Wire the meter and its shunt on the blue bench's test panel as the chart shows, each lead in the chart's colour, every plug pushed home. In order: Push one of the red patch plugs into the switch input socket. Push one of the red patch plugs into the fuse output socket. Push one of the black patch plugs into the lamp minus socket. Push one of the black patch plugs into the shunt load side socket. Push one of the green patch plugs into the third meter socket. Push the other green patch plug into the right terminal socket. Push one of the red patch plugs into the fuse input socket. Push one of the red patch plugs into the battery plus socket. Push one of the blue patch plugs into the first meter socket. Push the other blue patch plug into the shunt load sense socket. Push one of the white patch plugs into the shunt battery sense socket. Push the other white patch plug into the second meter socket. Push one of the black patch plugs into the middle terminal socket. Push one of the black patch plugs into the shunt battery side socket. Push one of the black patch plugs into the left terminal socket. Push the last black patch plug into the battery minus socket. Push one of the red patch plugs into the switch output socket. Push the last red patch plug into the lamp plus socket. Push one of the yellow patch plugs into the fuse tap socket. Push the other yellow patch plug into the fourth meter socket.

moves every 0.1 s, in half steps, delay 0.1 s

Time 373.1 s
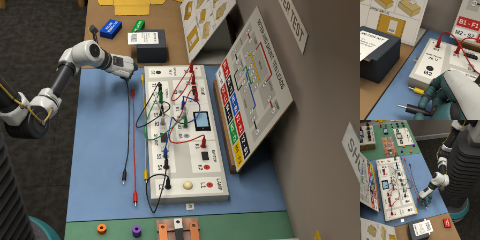C544 R464771590501591541599494509001t518535606i519556607m506545564r490543556l478541552e403742496

R531416478461494487500t501512495i501489495
R539424476461494487500t501513493i501488493
R545434474462494488500t501511494i502489494r499500499
R553450472460494489500t501508496i502492495
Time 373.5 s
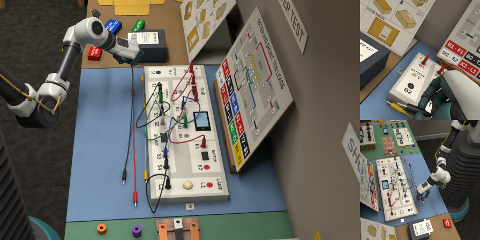C544 R471756585509598518598488515000t518535606i519556608m507545563r490543556l478542551e410739504

R556466472460496489500i498492495
R557486474460496489500
R552502474461494491500t502511494i500491494
R546520479461494491500t502512493i502489493
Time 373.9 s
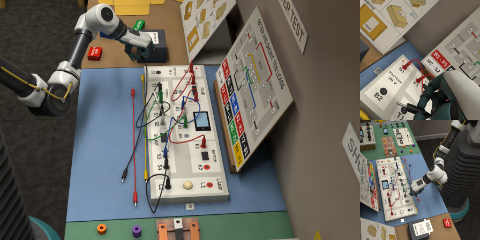C544 R483749579516598492597487522000t518535606i519556608m507545563r490543556l478542551e417733510

R539530483461494491500t502514492i503487492
R534540486462494493500t502516491i503486491
R531544485462492493500t502517490i501484489
R528540485465492493500t502518489
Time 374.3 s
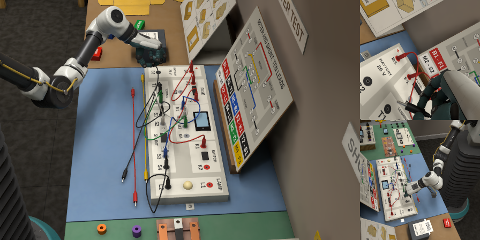C544 R491755575521592467595489530000t519536606i519556608m507545563r490543556l478542551e418730516

R524534485469494496500
R517524489478496495500t501514493i502487492
R510518494486496497500t501509495i502491494m500501499r500501499l500500499
R505518492492498498500t501508496i501492495m500500499
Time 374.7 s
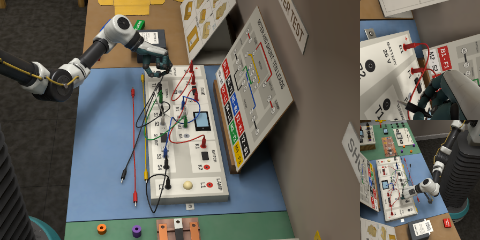C544 R497762572526582450593493535000t519536606i519556608m507545563r490543556l478542551e417728521

R502520492
R501520490l501500500
R501514490502500499500
R502506492
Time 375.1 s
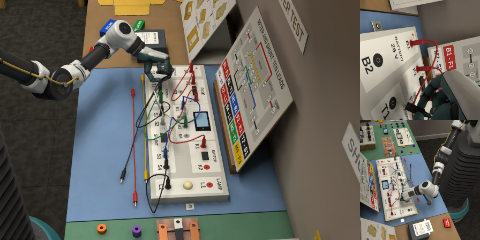C544 R498766570527580447593493536000t519535606i519556608m507545562r490543555l478542550e417728521

hold
hold
hold
hold
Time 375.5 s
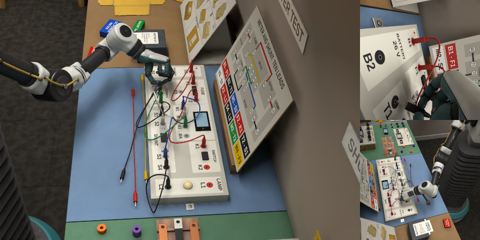C544 R499768569527580447593493536000t519535606i519556608m507545562r490544555l478542550e417729520

hold
R496494498
hold
hold
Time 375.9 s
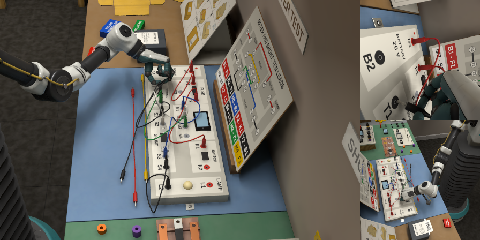C544 R499768569527581447593493536000t519535606i519556608m507545562r490544555l478542550e417729520

hold
R496496500492496503500
R497496502484492505500
R495498503486494504500
R497500502
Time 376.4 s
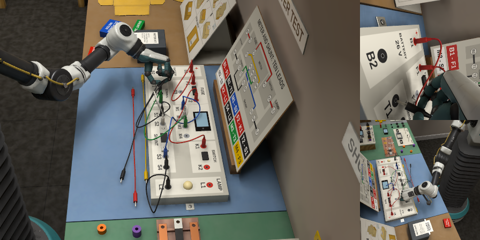C544 R498768570527578444592496539000t519535606i519556608m507545562r490544555l478542550e417728522

R497500502
R495500503
R493498504499500498500
R493496507498500497500
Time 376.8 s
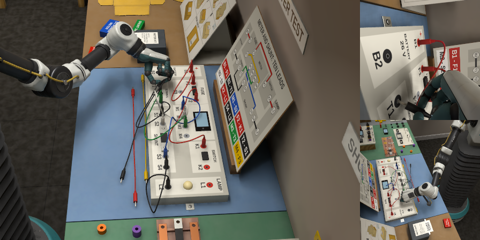C544 R498768570527577442592498540000t519535606i519556608m507545562r490544555l478542550e416728523

R492492510500500496500
R491492512500500496500
R490494514499498494500i501491495m500500501r500500501
R489496516497498495500t501511494i502489493
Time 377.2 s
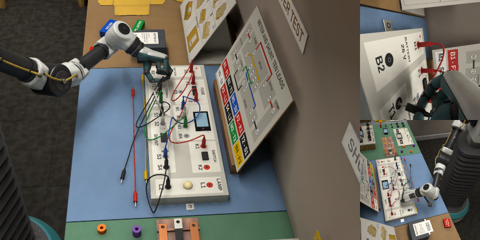C544 R497768572529576441592496540000t518535606i519556608m507545562r490544555l478542550e415727525

R489498516497498495500t501513493i502487492
R491500515499498494500t502515492i503486491
Rt502516491i503484489
R495502503t503519489i503482488
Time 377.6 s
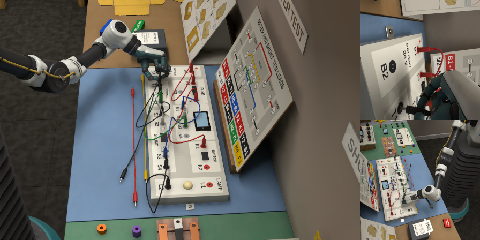C544 R496767575532573440591493541000t517535606i520557608m507545563r490543556l478542550e413726528

hold
hold
hold
hold
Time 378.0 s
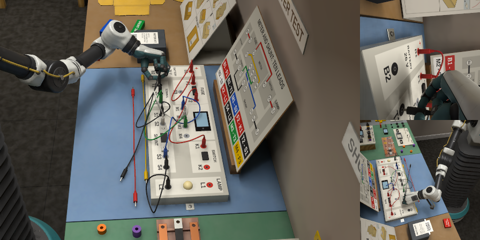C544 R496768576533573440591493541000t517536606i518557609m507545563r490543556l478542550e413726528

hold
hold
hold
hold
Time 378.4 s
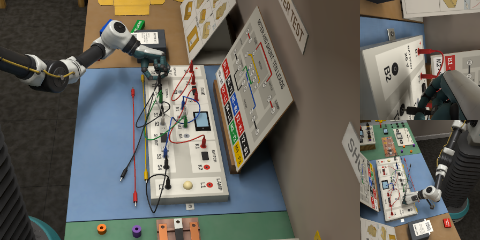C544 R496768576533573440591493541000t517536606i518557609m507545563r490543556l478542550e413726528

Rt503517490i504483489
Rt502512493i503487492m500500499r500500499
R496498498501500497500t502514492i503486491
R494500499503500493500i503485491
R494504499505500492500
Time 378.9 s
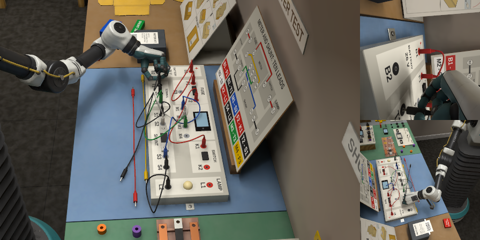C544 R496768576533573440591492541000t517536606i518557609m507545562r490543555l478542550e413727528

R494506499505498492500t503517490i504483488m500500501
R494508499505496490500t503520487i504480485
R493512497505492490500t504523485i505478483
R493516497505484492500t505525482i506476480
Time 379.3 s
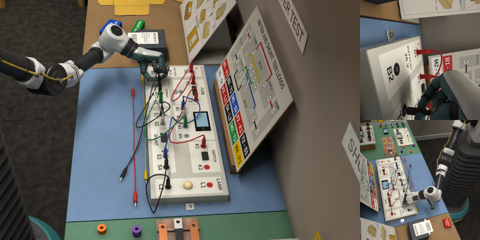C544 R496769576538573443590486542000t516536606i518557609m507545563r490543555l478542550e412729526

R495520496504472495500t506527480i507474478
R495522496501466497500t507528478i507473476
R497524495500464500500t507528479
R498524497498466501500
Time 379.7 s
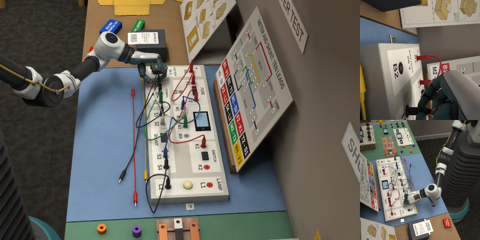C544 R495770576550572452581480555000t515537605i518558609m507545563r490543555l478542550e411734517

R496520498498466501500
R496518498498476501500
hold
R497518499
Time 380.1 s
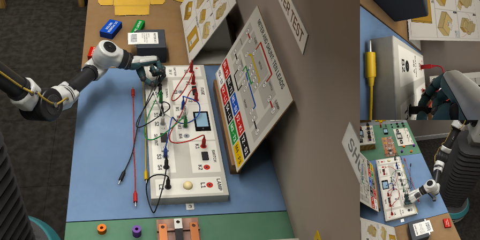C544 R496771576559572464568480571000t515538604i518559609m507545563r490543555l478542550e411737508

hold
hold
hold
hold
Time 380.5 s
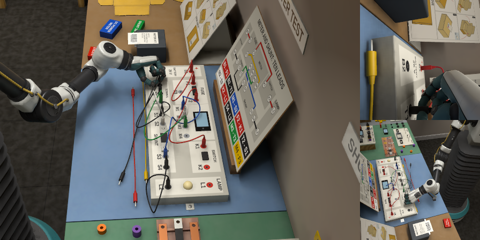C544 R496771576560572464567480571000t515538604i518559609m507545563r490543555l478542550e411737507

R497508499t507524483i507472477r500500501l500500501
R497498499t505515491i504481486m500499504r500498503l501498502
R494496501t503501499i501496495m500498507r500496506l501499504
R490492506t502493503i499504498m500500506r500499506l501498508
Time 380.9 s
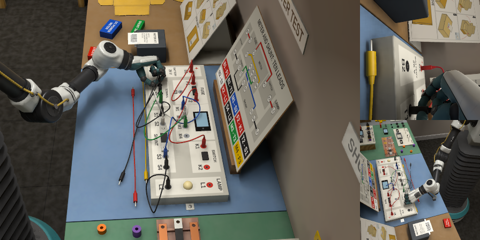C544 R496771576559572464567480571000t515538605i518559609m507545564r490543556l478542551e412737507

R481482514500500500500t502492503i499505499m500500506r500499506
R476466518t501492502i499505500r500500504
R475446520t501497500i500503500r500500503
R479434515498498501500t500500499i500501500m500500502r500500502
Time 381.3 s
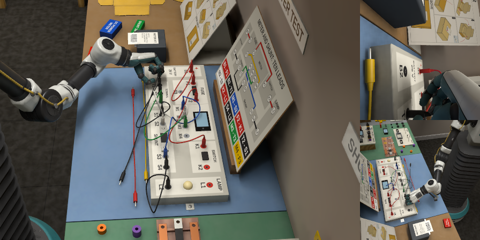C544 R493768578559572464567481571008t517531607i518563608m507544571r490540564l479539559e410737508

R489436497492492510500i500499500m500500503r500500502
R495448477484484519500
R497460469480478524500
R493466469481474526500
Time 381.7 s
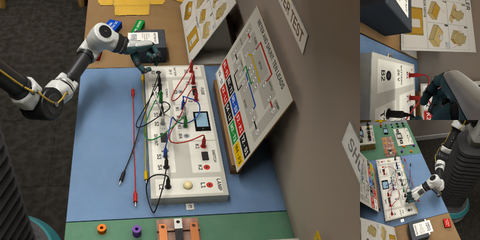C544 R491757578557574463565488575008t517530606i518564608m507544574r490540566l479540559e412736508

R488472472483472525500
R486474473483470525500
R486478473483470525500
R486484471484472527500
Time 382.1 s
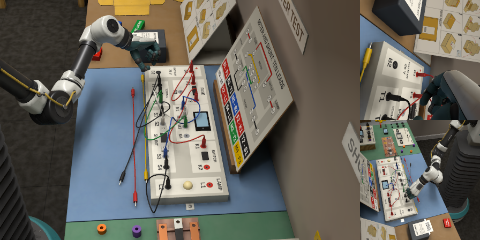C544 R489752573551578464549508587008t517530606i518564608m507544575r490540566l479540559e420734501

R485488469484472527500
R486490466484472527500
R484490463484474527500
R486492462484474527500
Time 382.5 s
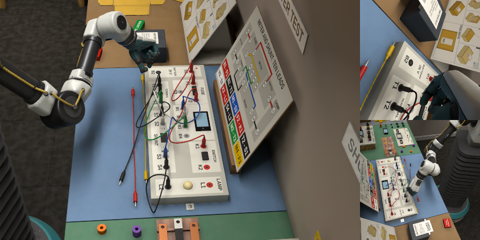C544 R487750567544582464528526592008t517530606i518564608m507544575r490540566l479540559e430727493

R485494460482474528500
R485494460482476528500
R486494459482476528500
R488496458482476528500
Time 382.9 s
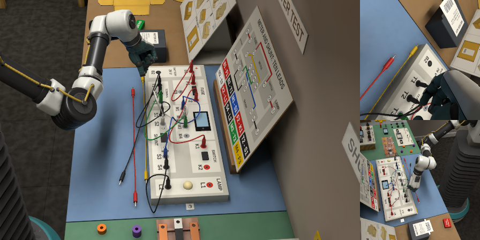C544 R484750559536585460506540591008t517530606i518564608m507544575r490540566l479540559e440718484

R489498455483476529500
R488498454484476531500
R486498455484476531500
R486500455486476530500
